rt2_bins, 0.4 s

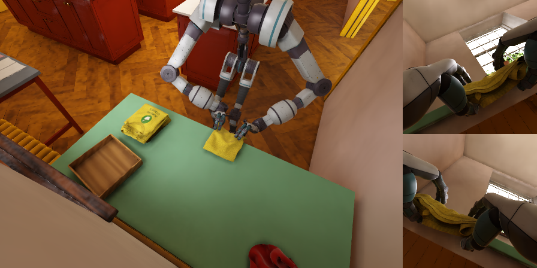R 542 119 -3, 94 23 -23, 23 5 97, 67, tips 21 14 154, 30 100 155, 6 104 155. L 542 255 -1, 94 -24 -23, -22 6 -97, 65, tips 22 -17 153, 30 -103 155, 6 -103 154. Base. Camera 1233 352 974, -51 -26 -82, -48 88 2

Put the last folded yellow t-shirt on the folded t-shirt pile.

0 127 128 133 129 126 128 129 128 126 128 128 129 128 128 126 128 126 128 133 127 125 128 138 128 128 128 128 131 128 128 131 128 128 128 128
